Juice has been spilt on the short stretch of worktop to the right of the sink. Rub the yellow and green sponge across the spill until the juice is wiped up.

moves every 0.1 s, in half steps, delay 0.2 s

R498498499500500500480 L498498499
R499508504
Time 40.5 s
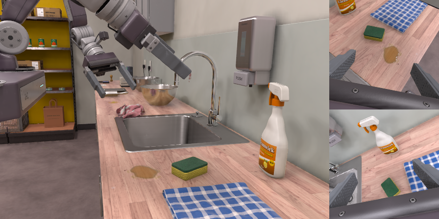C513 R507510402570559539525531408110e415425383 L464536468555567451427512433110e405431491

R498522512498496501500
R499544523493492502500
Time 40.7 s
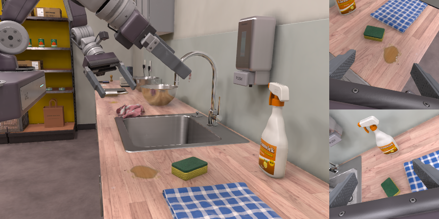C513 R508510402570559539525531408102e415425383 L464536468555568451427512433110e405431491

R500564534489488501500
R500580540487486502500
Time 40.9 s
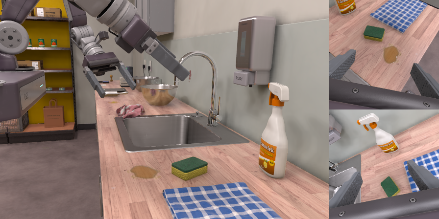C513 R507513403569560540526530408090e417425383 L463536468555568451427512433110e405431491

R501588544484482504500
R503590545482480503500
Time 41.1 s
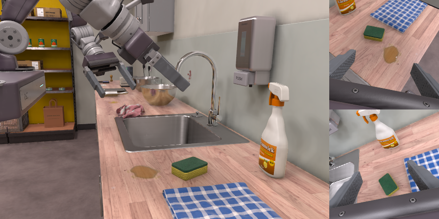C513 R508521407567562540530527408090e422427383 L463536468555568451427512433110e405431491

R501590544480480502500
R502590542480480502500
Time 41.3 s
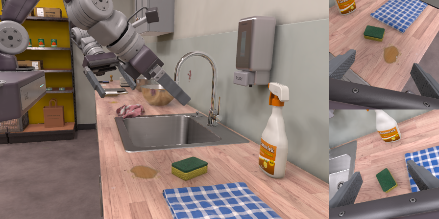C513 R508530412563566541536522409090e430430384 L464536468555568451427512433110e405431491

R504590543480478504500
R506590542482480505500
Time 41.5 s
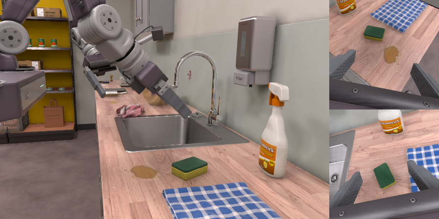C513 R509540416560569540542516411090e438435387 L464536468555568451427512433110e405431491

R507590540482480503500
R510586536483482501500
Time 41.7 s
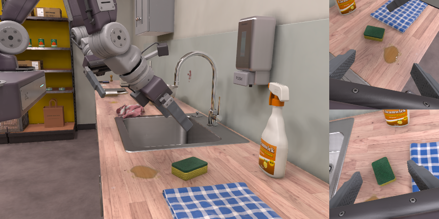C513 R510550421555573540549510414090e445440390 L464536468555568451427512433110e405431491

R513582533485484502500
R515568527489488503500
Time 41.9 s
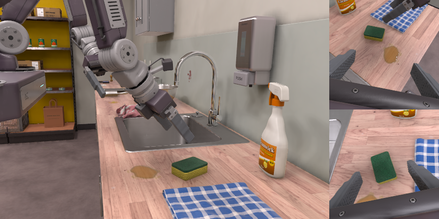C513 R510557424552575539554507416090e451447394 L464536468555568451427512433110e405431491

R513548519493492502500
R508526509
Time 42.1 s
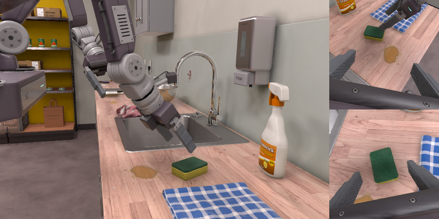C513 R512568429549579538560502420090e456454397 L464536468555568451427512433110e405431491

R501510502498498499500
hold
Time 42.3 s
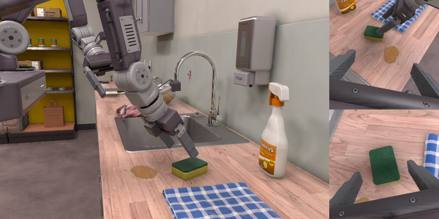C513 R514573430547580537562501421090e459458399 L464536468555568451427512433110e405431491

hold
hold
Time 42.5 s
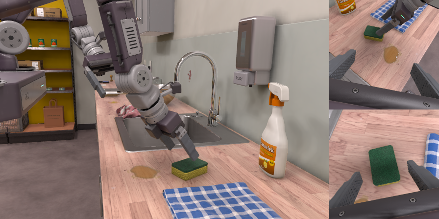C513 R514574431547580537562500422090e459460400 L464536468555568451427512433110e405431491

hold
hold
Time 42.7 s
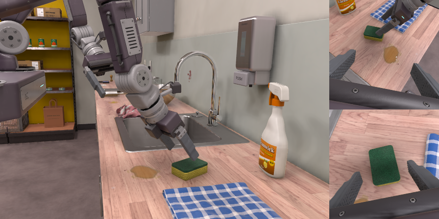C513 R514574431547580537562500422090e459460400 L463536468555568451427512433110e405431491

R497496497
hold
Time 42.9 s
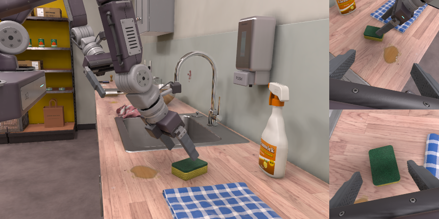C513 R514574431547580537562500422090e459460400 L464536468555568451427512433110e405431491

hold
hold
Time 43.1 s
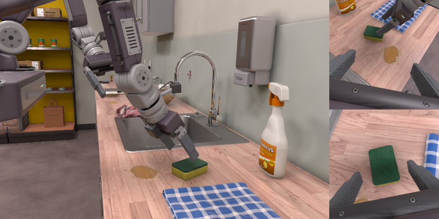C513 R514573430547580537562500421090e459460400 L464536468555568451427512433110e405431491

R506514506
R514532515
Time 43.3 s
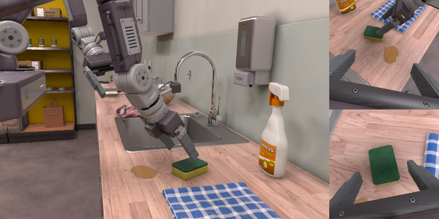C513 R514573430547580537562500421090e459459400 L464536468555568451427512433110e405431491

R523550522
R527556523
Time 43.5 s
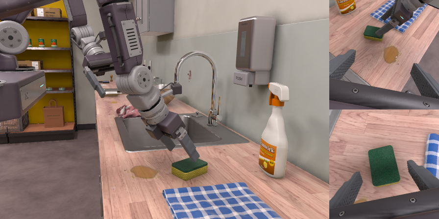C513 R515576431547580537562500422090e460461400 L463536468555568451427512433110e405431491

R523548520 L498500499
R514534515
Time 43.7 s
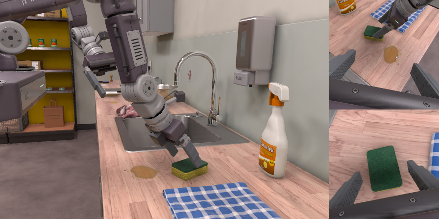C513 R518581434547580537562500422090e462466402 L464536468555568451427512433110e405431491

R506516506
hold
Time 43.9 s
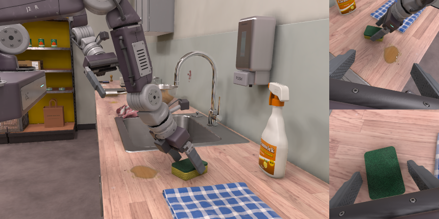C513 R520586436547580537562500422090e464472403 L464536468555568451427512433110e405431491

hold
R498498499500500500460
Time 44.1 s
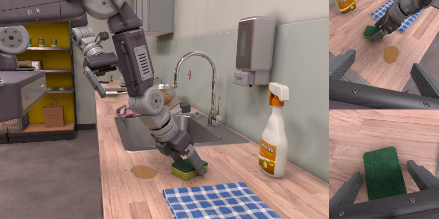C513 R521588436547580537562500422090e465474404 L464536468555568451427512433110e405431491

R498498499500500500460
R498498499500500500460
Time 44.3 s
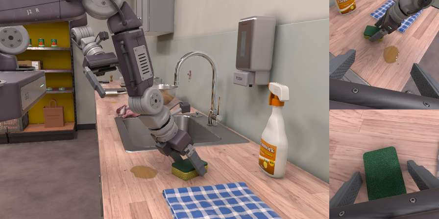C513 R521588436547580537562500421090e465474404 L463536468555568451427512433110e405431491

R498498499500500500487
hold
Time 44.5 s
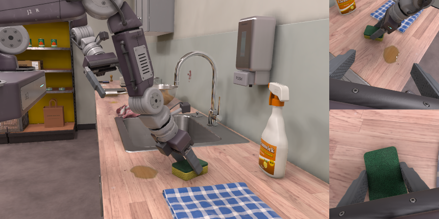C513 R521588436547580537562500422061e465474404 L464536468555568451427512433110e405431491

hold
hold
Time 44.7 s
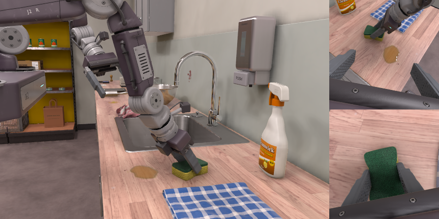C513 R521587436547580537562500422050e464474404 L464536468555568451427512433110e405431491

hold
R489488496
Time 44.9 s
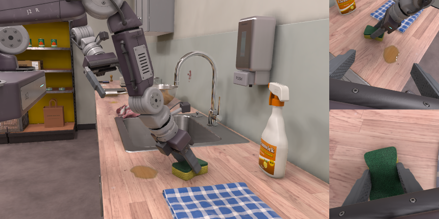C513 R521587436547580537562500422049e464474404 L464536468555568451427512433110e405431491

R478474491501498498500
R460460486501490498497
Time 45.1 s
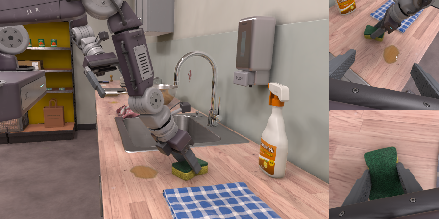C513 R521587436547580537562500422049e464474404 L464536468555568451427512433110e405431491

R445454481500480500500
R432460477500472500500
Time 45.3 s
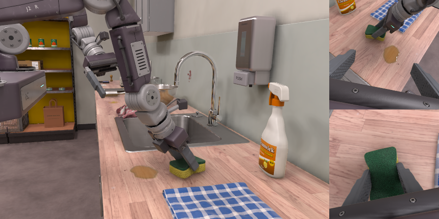C513 R518584435547580538563500422049e464472404 L464536468555568451427512433110e405431491

R424472475502468501500
R420490475501466502500
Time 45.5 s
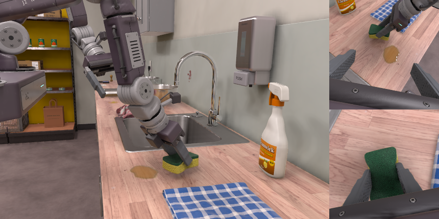C513 R512579433544580541569499428048e462466401 L464536468555567451427512433110e405431491

R418502475499466502500
R418514473500468500500
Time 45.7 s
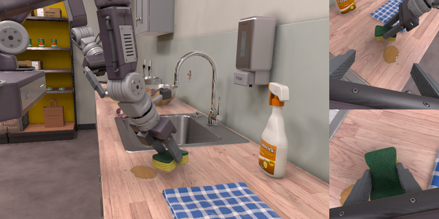C513 R504577430539579546577499436048e461462397 L463536468555567451427512433110e405431491

R424522475502472501500
R441526480502482501500
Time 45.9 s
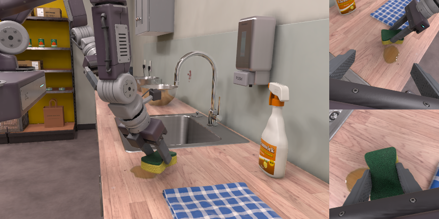C513 R496578428533580550584499445048e461461393 L464536468555568451427512433110e405431491

R460522486
R479512494
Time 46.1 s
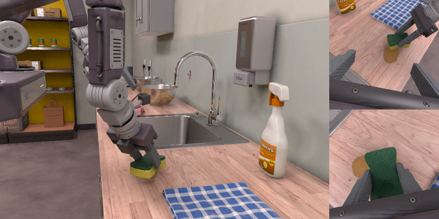C513 R488581425529579554588500453048e462462389 L464536468555568451427512433110e405431491

hold
hold
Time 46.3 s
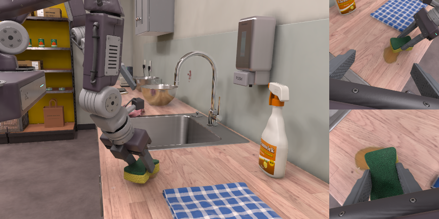C513 R485583424528579554589500455048e464465387 L464536468555568451427512433110e405431491

hold
hold
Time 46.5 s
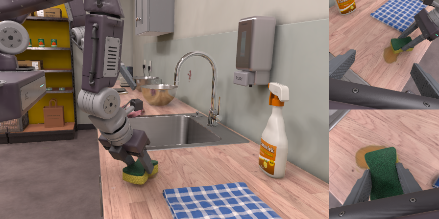C513 R485583424528579554589500455048e464465387 L464536468555568451427512433110e405431491

R498512499
R498526499
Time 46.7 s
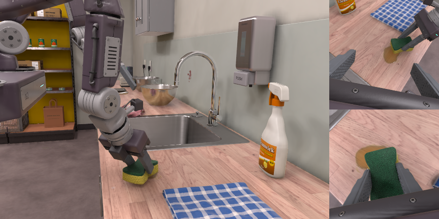C513 R485583424528579554589500455048e464465387 L464536468555568451427512433110e405431491

R498528499
R498518501
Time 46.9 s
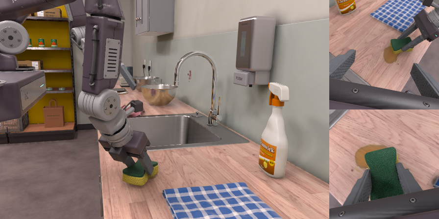C513 R485584424528579554589500455048e464466387 L464536468555568451427512433110e405431491

R494508513
R489504530
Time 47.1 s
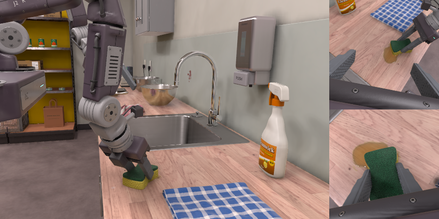C513 R485588424528579554589500455048e465470387 L464536468555568451427512433110e405431491

R481504555
R477502577
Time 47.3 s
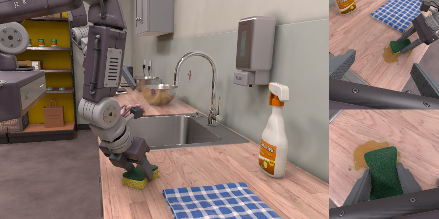C513 R484588425528579554589500454048e466470387 L464536468555568451427512433110e405431491

R473502588
R475502589
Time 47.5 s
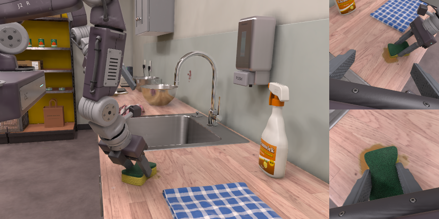C513 R483588431528579554589500454048e465471393 L464536468555568451427512433110e405431491

R483502570
R492500548
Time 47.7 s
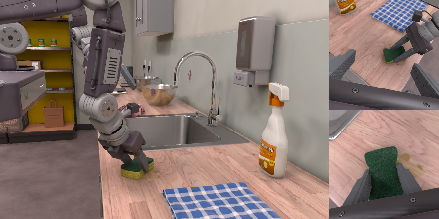C513 R480588440528580554589500454048e464471402 L464536468555568451427512433110e405431491

R502500513
R512500481499498502500
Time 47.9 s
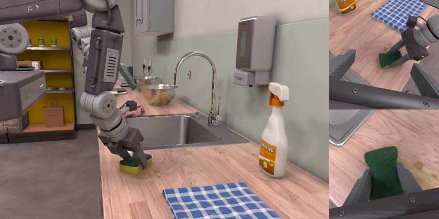C513 R479588447528580554589500454048e462471409 L463536468555568451427512433110e405431491

R522502448
R529502425500500500500
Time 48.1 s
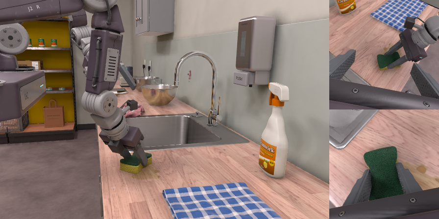C513 R480588447528580554589500455048e461471411 L463536468555567451427512433110e405431491

R530502415
R530502415
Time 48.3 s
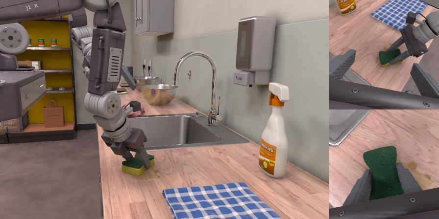C513 R482588442527580554589500455048e463470406 L463536468555567451427512433110e405431491

R525502432
R520500456
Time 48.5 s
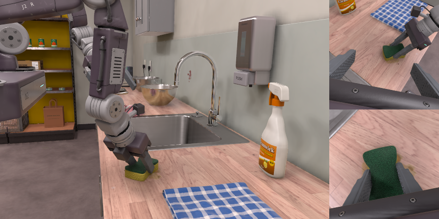C513 R485588435527579554589500455048e465471398 L464536468555567451427512433110e405431491

R509502490
R501502523
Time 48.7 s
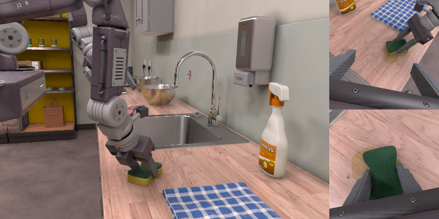C513 R488588427527579555589500455048e466471390 L464536468555567451427512433110e405431491

R494500555
R489500578
